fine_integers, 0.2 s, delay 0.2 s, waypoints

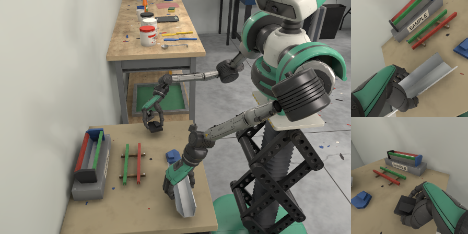R 507 -119 46, -17 59 -79, 96 29 1, 33, tips 15 14 124, 15 79 125, 6 45 63, -10 42 57, -22 41 52. L 424 281 55, -22 -1 -97, -97 0 22, 46, tips 16 -15 124, 21 -76 125, 4 -76 125, -12 -76 121, -27 -82 109. Base. Camera 498 999 813, -7 -84 -55, -100 9 -2
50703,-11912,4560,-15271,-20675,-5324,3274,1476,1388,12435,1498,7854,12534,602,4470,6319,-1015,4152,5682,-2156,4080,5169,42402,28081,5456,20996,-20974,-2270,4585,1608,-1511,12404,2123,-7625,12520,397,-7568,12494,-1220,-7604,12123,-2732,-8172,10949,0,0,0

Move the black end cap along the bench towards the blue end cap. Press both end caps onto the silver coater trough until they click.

44631,-9035,4655,-11791,-22403,-4148,1853,1683,4116,11919,1787,5169,11939,603,4485,6316,-1006,4246,5586,-2153,4174,5069,43683,30132,11880,20905,-21054,-2266,3192,1661,-4038,11883,2088,-6155,12232,410,-6715,12297,-1223,-7198,12076,-2728,-8191,10946,53,25,2
